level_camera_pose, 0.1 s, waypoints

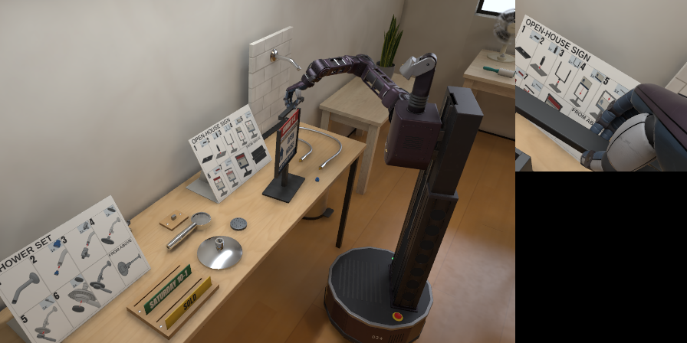R 169 830 1683, -12 93 -35, -91 4 41, 17, tips 12 22 105, 18 52 105, 3 51 105, -11 51 102, -23 50 92. Base. Camera 1161, 2 58 82, 100 -3 0
R542708671488593465409504541017t500500500i500500500m500500500r500500500l500500500 B500500500

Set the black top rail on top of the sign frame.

R539692652488593465409504541003t500516496i499492498m500495498 B500499500
